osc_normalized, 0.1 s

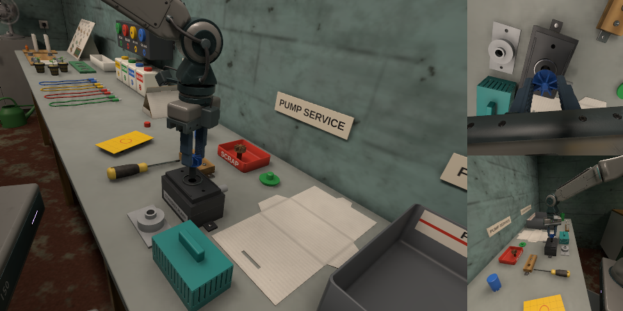R 520 1 136, -1 0 -100, 76 65 -1, 34. Base. Camera 403 -480 400, 35 82 -46, 93 -35 10

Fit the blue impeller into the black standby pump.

[0.000, 0.000, 0.000, 0.000, 0.000, 0.000, 0.49, 0.000, 0.000, 0.000]
